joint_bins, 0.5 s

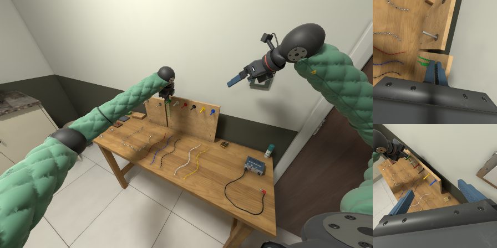R joints 42 76 -4 137 -103 87 37, 586 -408 455, 75 13 -65, 21 -98 5, 110. L joints 78 10 -65 85 -135 95 112, 922 -139 271, 54 -3 -84, 63 -64 44, 5. Torso joints 630. Camera 147 -32 607, 78 -24 -57, -30 -95 0

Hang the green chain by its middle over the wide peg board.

128 128 128 128 128 128 128 255 128 128 128 128 128 129 128 41 128
